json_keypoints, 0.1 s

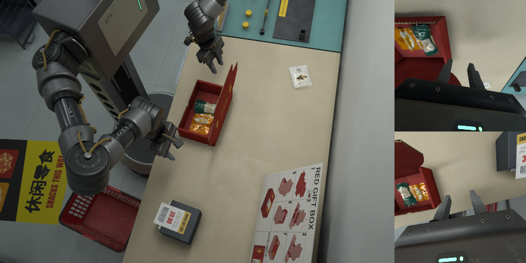R 416 -258 160, 25 4 -97, 15 -99 0, 45. L 386 134 133, 27 -2 -96, 10 99 1, 36. Base. Camera 775 -540 1288, -26 31 -91, 88 47 -9
{"right": {"points": [385.9, -262.8, 275.8, 410.8, -226.2, 159.7, 420.7, -290.3, 159.7]}, "left": {"points": [353.2, 136.0, 248.2, 388.4, 161.5, 132.9, 382.6, 105.5, 132.4]}, "base": [0.0, 0.0, 0.000]}

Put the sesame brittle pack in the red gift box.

{"right": {"points": [385.8, -263.9, 275.5, 410.7, -227.2, 159.4, 420.8, -291.2, 159.3]}, "left": {"points": [381.9, 204.4, 245.5, 418.4, 225.0, 129.6, 402.3, 171.1, 128.6]}}
